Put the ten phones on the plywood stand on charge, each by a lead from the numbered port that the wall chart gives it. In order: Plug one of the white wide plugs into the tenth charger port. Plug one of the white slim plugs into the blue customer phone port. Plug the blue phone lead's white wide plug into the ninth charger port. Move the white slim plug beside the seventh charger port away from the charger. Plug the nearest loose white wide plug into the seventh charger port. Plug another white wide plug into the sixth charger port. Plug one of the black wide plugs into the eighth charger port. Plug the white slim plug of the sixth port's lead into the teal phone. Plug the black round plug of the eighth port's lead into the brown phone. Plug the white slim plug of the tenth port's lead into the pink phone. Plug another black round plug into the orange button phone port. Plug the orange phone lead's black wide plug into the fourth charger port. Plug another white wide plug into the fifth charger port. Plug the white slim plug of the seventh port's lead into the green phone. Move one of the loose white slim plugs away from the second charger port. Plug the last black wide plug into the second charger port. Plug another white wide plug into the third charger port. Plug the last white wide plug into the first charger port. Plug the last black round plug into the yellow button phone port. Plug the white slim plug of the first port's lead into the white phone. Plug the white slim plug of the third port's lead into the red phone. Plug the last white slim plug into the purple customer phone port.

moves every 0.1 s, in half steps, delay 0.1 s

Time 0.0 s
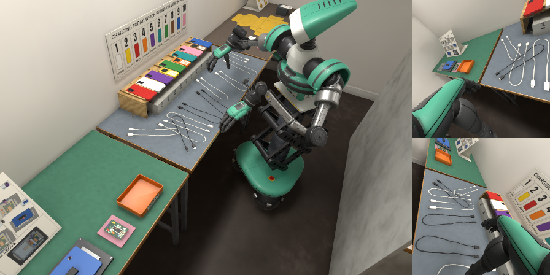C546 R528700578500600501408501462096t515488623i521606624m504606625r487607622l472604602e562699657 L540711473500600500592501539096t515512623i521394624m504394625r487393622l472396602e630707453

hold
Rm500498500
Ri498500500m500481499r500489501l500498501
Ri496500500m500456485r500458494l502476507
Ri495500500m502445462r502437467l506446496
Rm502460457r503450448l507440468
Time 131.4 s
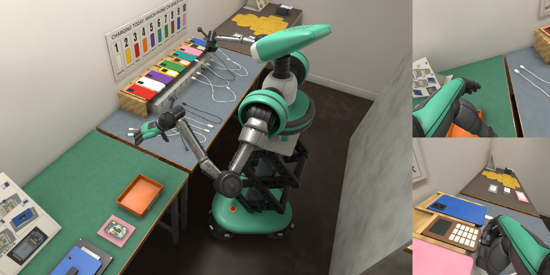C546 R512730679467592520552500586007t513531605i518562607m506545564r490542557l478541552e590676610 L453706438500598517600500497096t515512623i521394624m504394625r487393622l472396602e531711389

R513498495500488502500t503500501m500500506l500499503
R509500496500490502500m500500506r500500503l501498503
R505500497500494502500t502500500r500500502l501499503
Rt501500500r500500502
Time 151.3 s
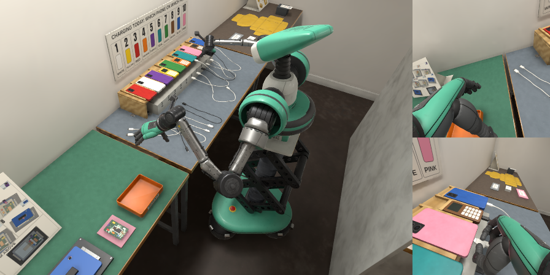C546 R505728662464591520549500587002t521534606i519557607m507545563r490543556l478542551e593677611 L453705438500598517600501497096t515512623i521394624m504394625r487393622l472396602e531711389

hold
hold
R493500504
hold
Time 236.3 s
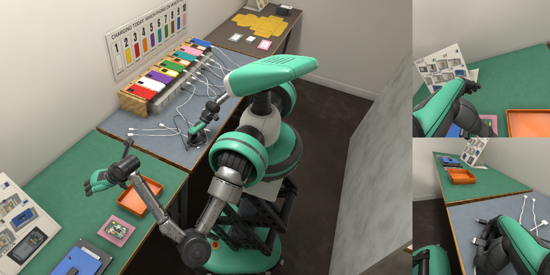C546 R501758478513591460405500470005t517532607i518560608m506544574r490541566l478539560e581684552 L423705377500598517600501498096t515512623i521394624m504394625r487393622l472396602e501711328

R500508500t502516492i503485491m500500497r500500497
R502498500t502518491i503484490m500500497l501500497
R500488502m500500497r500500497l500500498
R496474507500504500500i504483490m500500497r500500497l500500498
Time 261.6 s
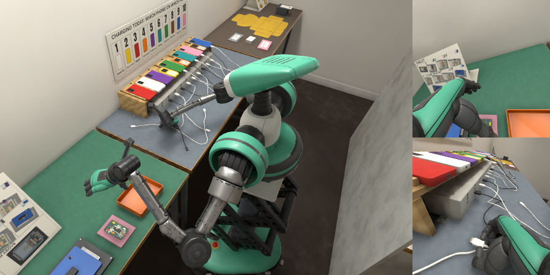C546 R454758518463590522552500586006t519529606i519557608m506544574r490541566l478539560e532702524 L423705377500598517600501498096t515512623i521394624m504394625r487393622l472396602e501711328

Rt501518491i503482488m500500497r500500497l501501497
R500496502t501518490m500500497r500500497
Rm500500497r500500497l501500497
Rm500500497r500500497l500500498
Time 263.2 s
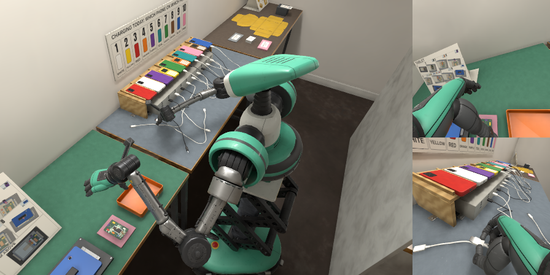C546 R448746509459591510524500597004t519532607i518558610m506545563r490542556l478542552e531696526 L423706377500598517600500498096t515512623i521394624m504394625r487393622l472396602e501711328

R483530471500472500500
R490534486500484500500
R497536495
R500528498
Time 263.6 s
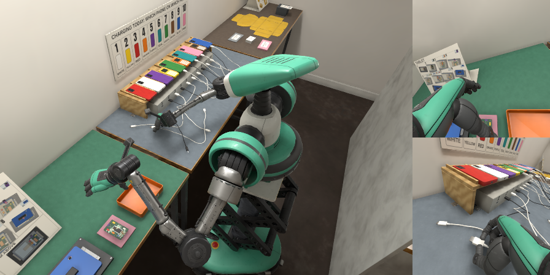C546 R444751502458591501503500600004t519532607i518558610m506545563r490542556l478542552e530697525 L423706377500598517600500498096t515512623i521394624m504394625r487393622l472396602e501711328

R501520498
R500512500
R500508502
hold
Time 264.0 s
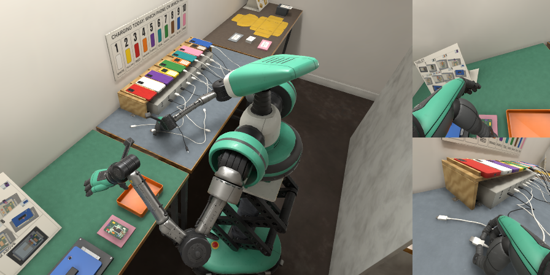C546 R443757501458591501502500600004t519532607i518558610m506545563r490542556l478542552e531699524 L423706377500598517600501498096t515512623i521394624m504394625r487393622l472396602e501711328

hold
hold
Rt500509495i502489494
Rt499500500i500499500
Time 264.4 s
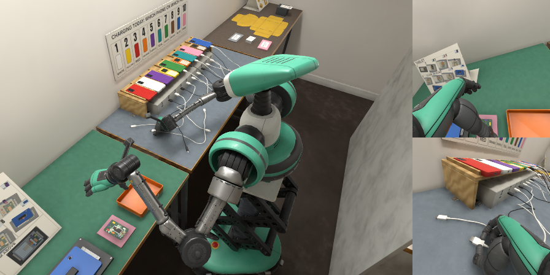C546 R443757502458591501502500600004t519532607i518558610m506545563r490542556l478542552e531699524 L423706377500598517600501498096t515512623i521394624m504394625r487393622l472396602e501711328

Rt500499500i500501500
Rt500498500i500502500
Rt501497500i500502500
Rt501497500i500503499
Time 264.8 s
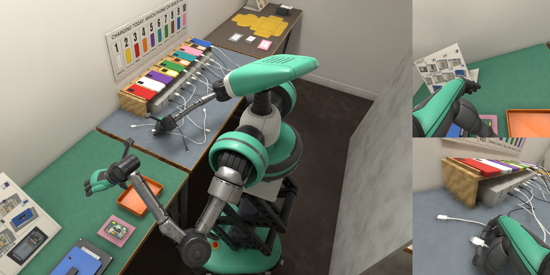C546 R443757502458591501502500600007t519531607i518560610m506545563r490542556l478542552e531699524 L423706377500598517600501498096t515512623i521394624m504394625r487393622l472396602e501711328

Rt499495501i499507499m500499504r500500502l500499502
Rt498498499i499505498m500499506r500498506l500500503
Rt499500499m500500506l500499504
Rt499502499i500500499m500500506r500499503l500500503
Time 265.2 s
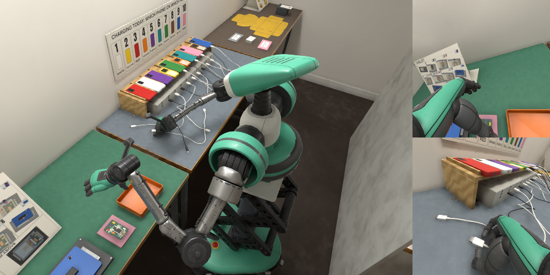C546 R443757502458591501502500600013t518526607i517566608m506544567r490541560l478541554e531699524 L423706377500598517600500498096t515512623i521394624m504394625r487393622l472396602e501711328

R500500498m500500506r500500502
R500500498500504500500r500500502l500500502
R498502499500508500500
R497504497500510500500r500500502
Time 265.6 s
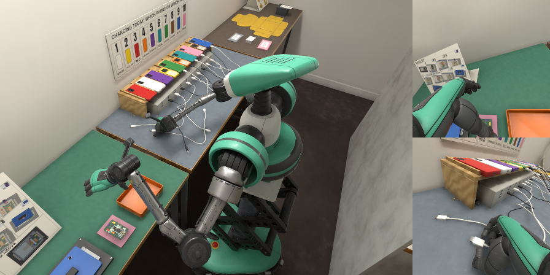C546 R443757501458591502504500600012t517528606i517566608m506544574r490540564l478541557e530700524 L423706377500598517600501498096t515512623i521394624m504394625r487393622l472396602e501711328

R497504497500508500500r500500502l501500501
R500504500
R500504502500502500500l501499501
hold
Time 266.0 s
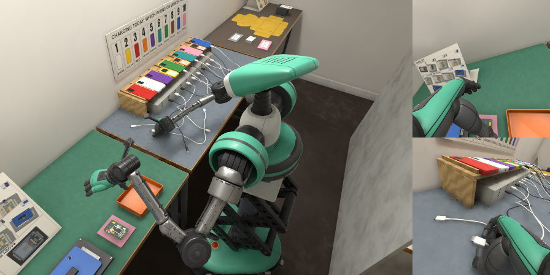C546 R443758501458591504508500600011t517528606i517566608m506544574r490540565l478541558e529700522 L423706377500598517600501498096t515512623i521394624m504394625r487393622l472396602e501711328

hold
R500500500500498500500t500505500i500495500l500499501
R500496500500496500500
R500498500500496500500i501495500
Ri501495500
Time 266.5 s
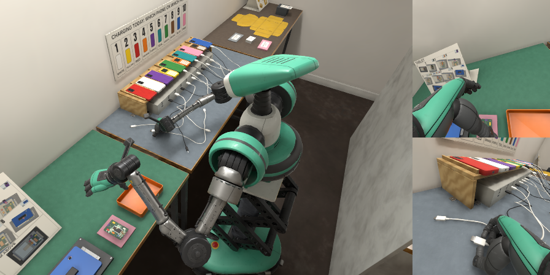C546 R443758501458591503508500600006t517532606i518563608m506544574r490540566l478539559e529700522 L423706377500598517600500498096t515512623i521394624m504394625r487393622l472396602e501711328

R502502500t500497500i500499500
R500504500t501504497i501494496m500500499r500500499l501500499
R500508500t501511494i502489493m500500497r500500497l501500497
R500508500t501514494i502488493
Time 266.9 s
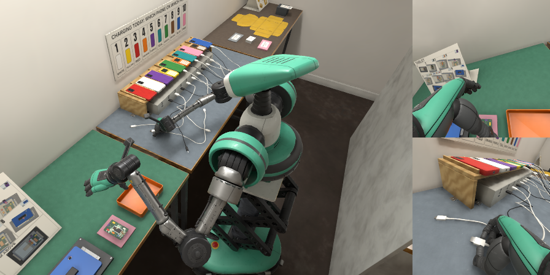C546 R443758501458591503507500600005t518531606i518560607m506544574r490540566l479539559e529700522 L423705377500598517600501498096t515512623i521394624m504394625r487393622l472396602e501711328

R502500500t501511495i502490495m500500497r500500497l501500497
R502494500t501512494i502488494m500500497r500500497l501501497e499492504
R500494502t501514493i503486492m500500497
Rt501514492m500500497r500500497l500500498
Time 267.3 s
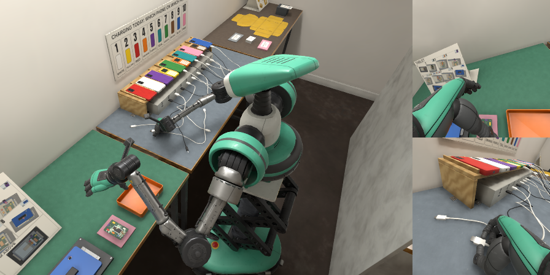C546 R443758501458591503507500600004t518533606i518560607m506544570r490540562l479539555e529700522 L423706377500598517600500498096t515512623i521394624m504394625r487393622l472396602e501711328

R500498500t501517491i503483490m500500497r500501497l500500498
Ri504483490m500500497l500500498
Rm500500497r500501498l500501498
R500498500t502517491r500501498
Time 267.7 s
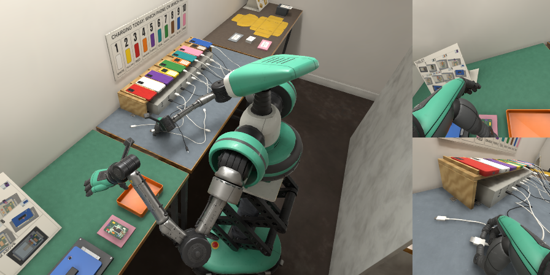C546 R443758501458591503507500600003t518533606i519560608m506544566r490540558l479540553e529700522 L423705377500598517600501498096t515512623i521394624m504394625r487393622l472396602e501711328

R500494500m500501498l500501499
R500486502
R503474505r500502499l500501499
R507460513500504500500
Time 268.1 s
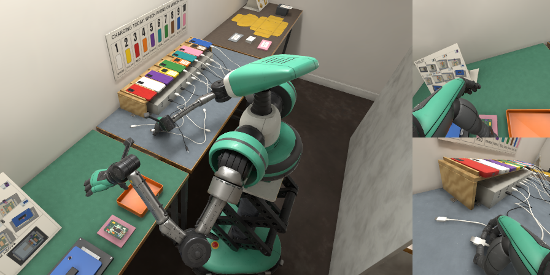C546 R443756501458591503507500600004t518533606i518560608m506545563r490541557l478541551e529699523 L423706377500598517600500498096t515512623i521394624m504394625r487393622l472396602e501711328

R515454533500510500500
R526456555500516500500e521478534
R536472578502524501500e531482540
R542488595502530501500e536492538
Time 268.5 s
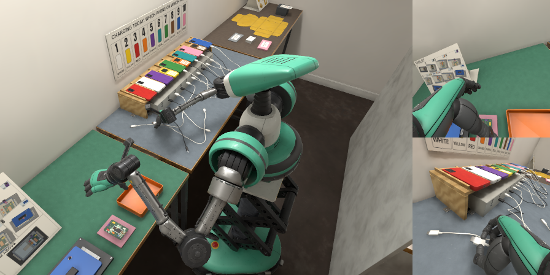C546 R446747508458591506513500599004t518533606i518560608m506545563r490543556l478542551e532696528 L423706377500598517600500497096t515512623i521394624m504394625r487393622l472396602e501711328

R546500604502534500500e540498535
R544504602502534500500e536498530
R528510586502528500500e525500518
R511514567502520500500e510502508
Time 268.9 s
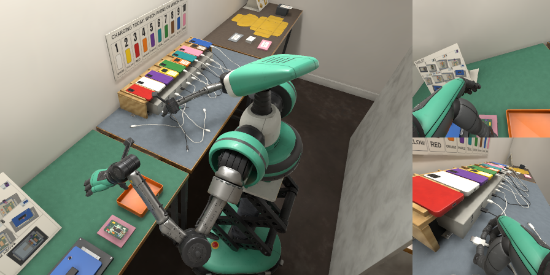C546 R456746530460590517536499593004t518533606i518560608m506545563r490543556l478542551e540694536 L423705377500598517600501497096t515512623i521394624m504394625r487393622l472396602e501711328

R498512544502512500500
R493510522
R494504508500502500500
hold
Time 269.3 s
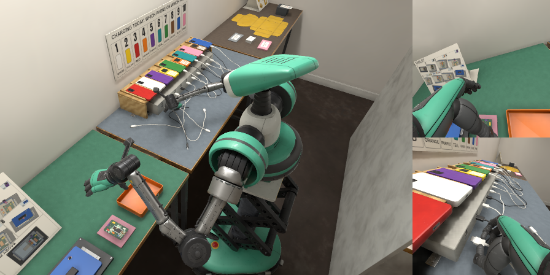C546 R456749540462590522545498589004t518533606i518560608m506545563r490543556l478542551e541695536 L423706377500598517600500498096t515512623i521394624m504394625r487393622l472396602e501711328

hold
R495498503
R489498505
R489498505
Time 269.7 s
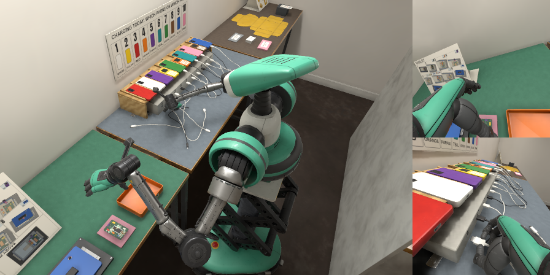C546 R456749541463590522546498589004t518533606i518560608m506545563r490543556l478542551e541695536 L423705377500598517600501498096t515512623i521394624m504394625r487393622l472396602e501711328

R493498504
R495500503
R497502503500502502500
R497500503
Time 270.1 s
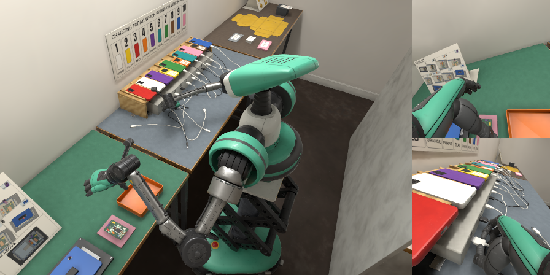C546 R454749542463590522546498589004t518533606i518560608m506545563r490543556l478542551e539695535 L423706377500598517600501497096t515512623i521394624m504394625r487393622l472396602e501711328

R494498501500504500500
R490498502500506500500
R490500502500508500500
R492498502
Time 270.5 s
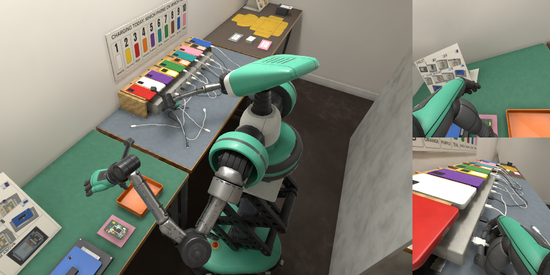C546 R454749542463590523548498588004t517533606i518560608m506545563r490543556l478542551e538695534 L423705377500598517600501497096t515512623i521394624m504394625r487393622l472396602e501711328

hold
hold
R493498504498500492500
R491496504495502489500
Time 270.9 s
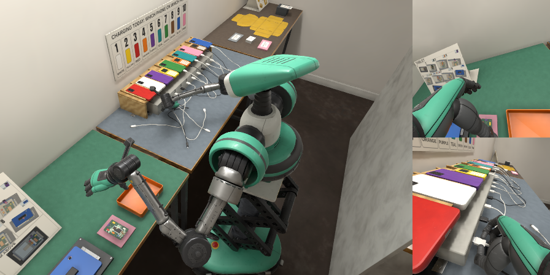C546 R453749542464590524551498586004t517533606i518560608m506545563r490543556l478542551e537695533 L423705377500598517600501497096t515512623i521394624m504394625r487393622l472396602e501711328

R491500504504502507500
R491504504512500524500
R491502506504500507500
R489496505493500487500
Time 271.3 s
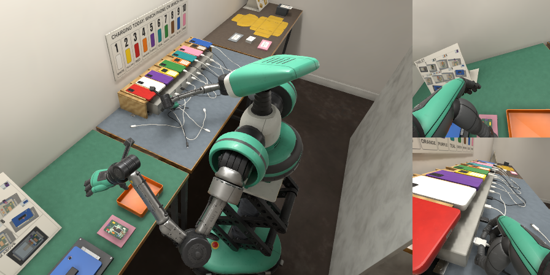C546 R452749543461588527552497586004t516533606i518560608m506545563r490543556l478542551e537696533 L423705377500598517600501497096t515512623i521394624m504394625r487393622l472396602e501711328

R489498505500500502500e493492498
R488502503512500524500e510500508
R491502504508500517500
R491500504500500498500
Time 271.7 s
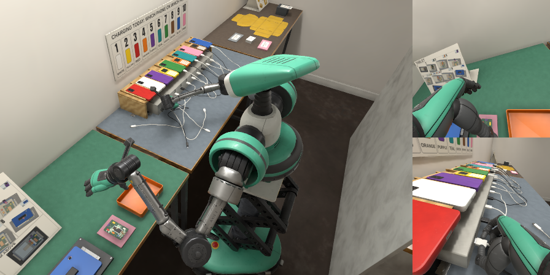C546 R452749543457586528552498585004t515534606i518560608m506545563r490543556l478542551e537695533 L423705377500598517600501497096t515512623i521394624m504394625r487393622l472396602e501711328

R489498505
R491498504500500500500
hold
R491500504
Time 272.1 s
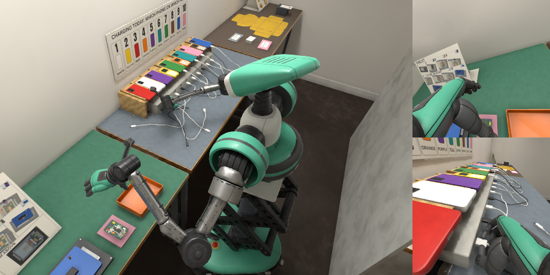C546 R451749543458586528552497585004t515534606i518560608m506545563r490543556l478542551e537695533 L423705377500598517600501497096t515512623i521394624m504394625r487393622l472396602e501711328

hold
hold
R494500501t503509496i502490495
R496500501t500499500i500499500
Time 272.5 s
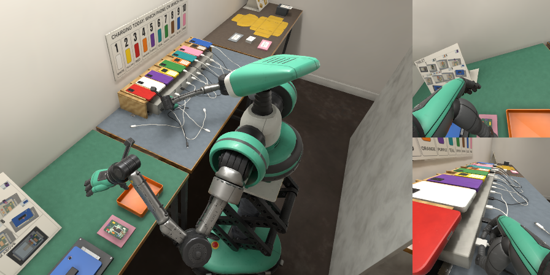C546 R451749543457586528552498585004t515534606i518560608m506545563r490543556l478542551e537695533 L423705377500598517600501497096t515512623i521394624m504394625r487393622l472396602e501711328

R498500500i500501500
R502500500t500498500i500502500
Rt500497500i500502500
R502498500t500497500i500503500
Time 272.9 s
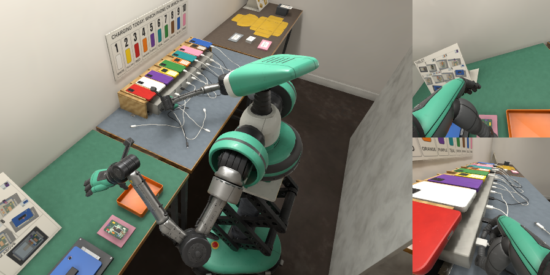C546 R451749543457586528552498585006t515532606i518562609m506545563r490543556l478542551e537695533 L423706377500598517600500498096t515512623i521394624m504394625r487393622l472396602e501711328

R506490499t500497500i499503500
R507484496t501498500i499503499m500499505r500499502l500499501
R512478489500492500500t502499500m500500506r500498506l501498505
R515474478500482500500t502500501m500500506r500499504l500499504
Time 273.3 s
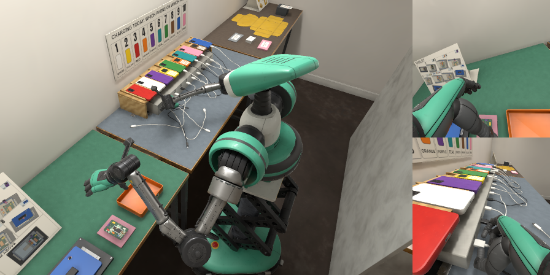C546 R452747542457586528551498586011t515529606i517566608m506544566r490542557l478541551e538695534 L423706377500598517600500498096t515512623i521394624m504394625r487393622l472396602e501711328

R518474467500468498500t502500501m500500506r500499503l501499506
R519476454500456498500m500499505r500498504
R522478447498446499500l501499504e548480537
R523482445497442497500m500500502l500500502e550476537
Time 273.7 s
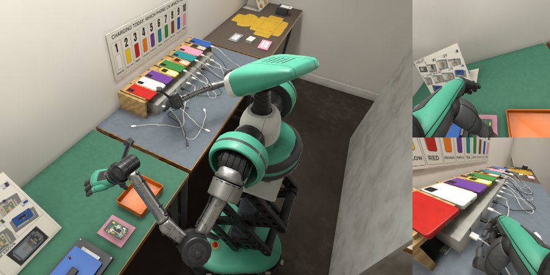C546 R456741534452586516527498596011t517528607i517566608m506544573r491540563l479539558e545693540 L423706377500598517600500497096t515512623i521394624m504394625r487393622l472396602e501711328

R525486442499440496500r500500502e551480531
R525486442499440496500e554482528
R529490443500440498500r500501501e556484525
R535496444500442498500e557484523
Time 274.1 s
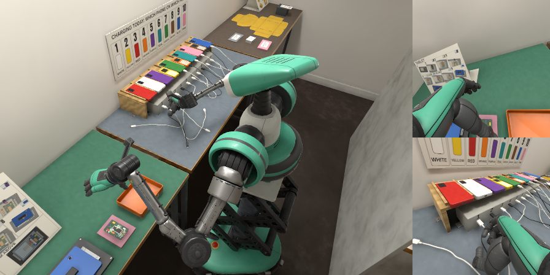C546 R461738521452588493483498598011t517528607i517566608m506544574r491539565l479539559e556688547 L423705377500598517600501497096t515512623i521394624m504394625r487393622l472396602e501711328

R537500443500442498500
R536498446500440498500
R535500444501440498500
R535500444501440498500
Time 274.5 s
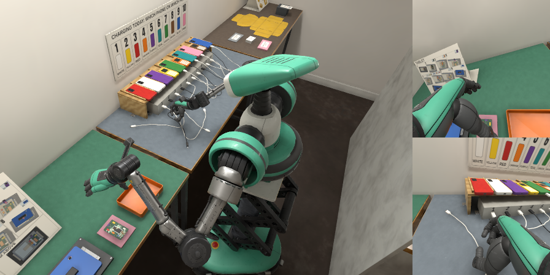C546 R469738508461588474442498582011t517528607i517566608m506544574r491540566l479539559e568685551 L423705377500598517600501497096t515512623i521394624m504394625r487393622l472396602e501711328

R536504446500440498500
R536506448500442498500
R537514450501442498500e524484504
R535522452501440498500e516482504
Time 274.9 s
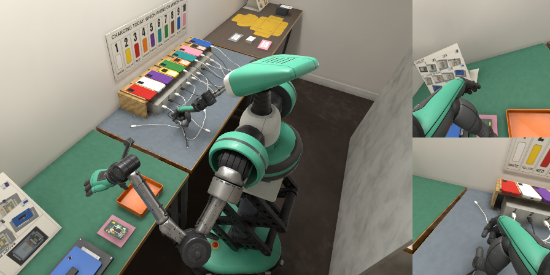C546 R477739495477589461413499549011t517528607i517566608m506544574r491540566l479539559e577683552 L423706377500598517600500497096t515512623i521394624m504394625r487393622l472396602e501711328

R534530454501440498500
R534534456501442498500
R535534458502444500500
R532532463502448500500
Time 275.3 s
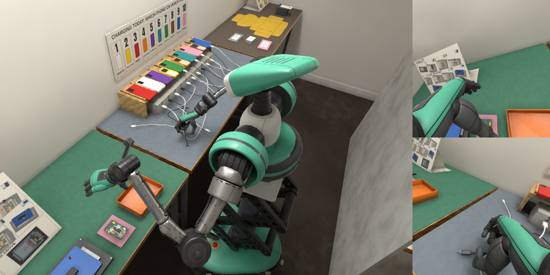C546 R486746484497590457400500507011t517528607i517566608m506544574r491540566l479539559e578681553 L423706377500598517600501498096t515512623i521394624m504394625r487393622l472396602e501711328

R522524472502462500500
R514514480500474500500
R508508492500486500500
hold
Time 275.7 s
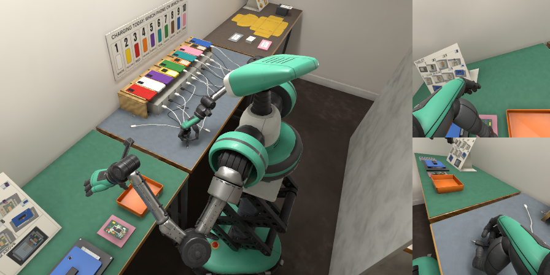C546 R491750479508591458402500481011t517528607i517566608m506544574r491540566l479539559e575680553 L423706377500598517600500498096t515512623i521394624m504394625r487393622l472396602e501711328

R500500500
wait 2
R498502499t500503499i500497499m500500499
R496508499t500501500i500498500m499500500
R492514500t500502499i500498499m500500499
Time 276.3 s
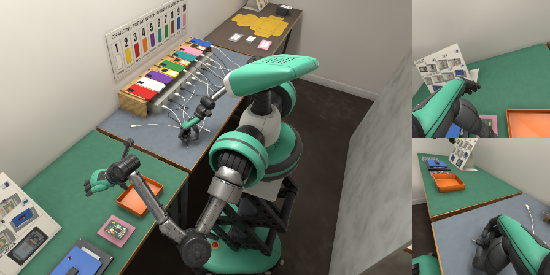C546 R491750479508591459402500480011t517528607i517566608m506544574r491540566l479539559e574680552 L423706377500598517600501498096t515512623i521394624m504394625r487393622l472396602e501711328

R490518500500498500500t500499500i500500501m500500501
R492522500
R494524500
R496520501
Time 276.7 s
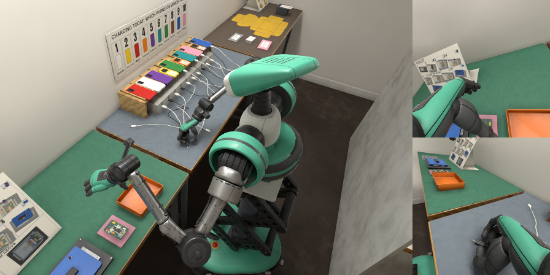C546 R489754479509591459402500479009t517530606i518565608m506543574r491540566l479539559e572682552 L423706377500598517600501498096t515512623i521394624m504394625r487393622l472396602e501711328

R498514500i500500499
R500510500
R500508500
hold
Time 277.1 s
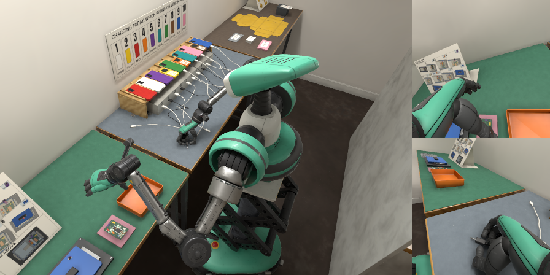C546 R488758479509591459402500479010t517529606i518565608m506543574r491540566l479539559e571683551 L423706377500598517600501498096t515512623i521394624m504394625r487393622l472396602e501711328

hold
Rt500500501i500499500
hold
Rt500502501i500498501
R502500500t499505500i500495500
R502498501500502500500
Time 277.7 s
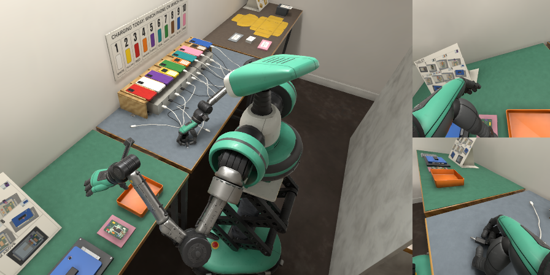C546 R488758479509591459402500479010t518529606i518564608m506544574r491540566l479539559e570683551 L423705377500598517600501497096t515512623i521394624m504394625r487393622l472396602e501711328

Rt500504500i501495500
Ri501495500
R500502500i500495500
R500504500t500499500i500499500
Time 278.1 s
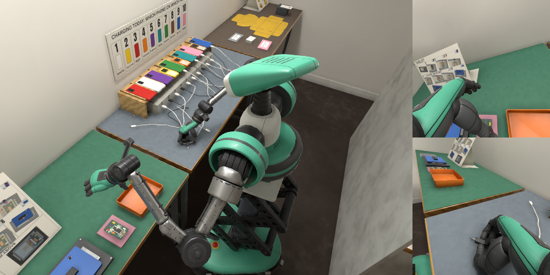C546 R488758479508591459402500480002t518534606i519559608m506544574r491540566l479539559e571684552 L423706377500598517600500498096t515512623i521394624m504394625r487393622l472396602e501711328

R502508500t500504497i501495496m500500498r499500499l500500499
R502510500t501511494i502489493m500500497r500500497l500500497
R502500500t502516492i503485491m500500497r500500497
R500490502m500500497r500500497l501501497e500490502
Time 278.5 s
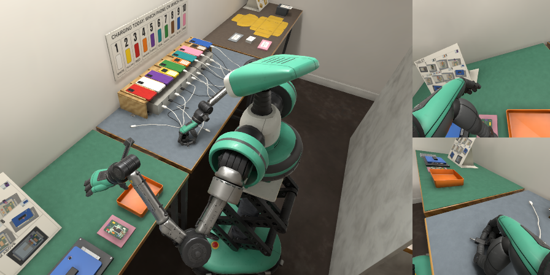C546 R488758479508591458402499480001t518534605i519557607m506544573r490540564l479539558e571684551 L423705377500598517600501498096t515512623i521394624m504394625r487393622l472396602e501711328

R500478506500502500500t501517491i503484490m500500497r500500497l501501498e505484503
R499468513500506500500t501513493i503487492m500500497r500500497l501501498
R499456523500510498500t500508496i501491495m500500497r500500497l500500498
R497446536500514500500t500507497i501492496m500500497l500500498
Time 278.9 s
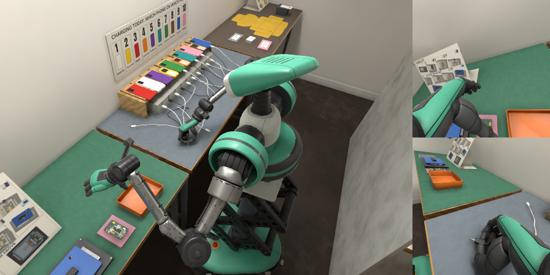C546 R488754480507591459402500482000t518535606i519557608m506544569r490540561l479540555e573681552 L423706377500598517600500498096t515512623i521394624m504394625r487393622l472396602e501711328

R494442551500520500500m500500497r500501497l500500498
R495446561500528498500m500500497l500501498
R494452574500536500500
R494464582500544500500t501508496i502491495m500501498r499501499l500501499
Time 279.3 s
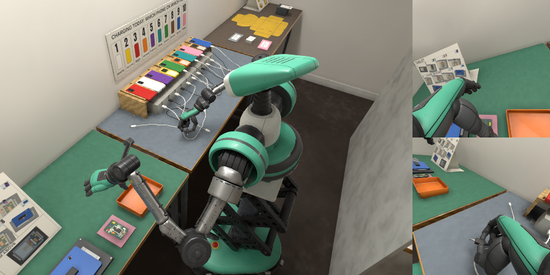C546 R487743491501591458400500497000t517535606i518557608m506544565r491541557l479541552e582677553 L423706377500598517600500497096t515512623i521394624m504394625r487393622l472396602e501711328

R491476589498552500500t501507496i502492495l500501499
R490482591498556500500t501509495i502490494r499502499
R490486593500558500500t501511494i502489493
R491488595500560500500t501513493i502487492
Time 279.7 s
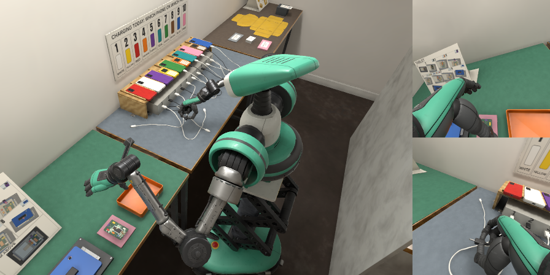C546 R485736510485590459406500534001t518535606i519557608m506545563r490542556l478542551e592675553 L423705377500598517600501497096t515512623i521394624m504394625r487393622l472396602e501711328

R491488595500560500500t502514492i503486491
R491488595500560500500t502516491i501484489
R491486595500560500500e488494501
R490488593500560500500t503517490
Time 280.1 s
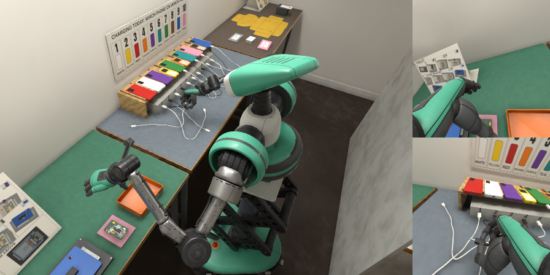C546 R482734531469590469430500571001t517535606i518556608m506545563r490543556l478542551e596675552 L423705377500598517600501498096t515512623i521394624m504394625r487393622l472396602e501711328

R488486594502560500500
R488488594502560500500
R488488594500562500500
R490490591500562500500
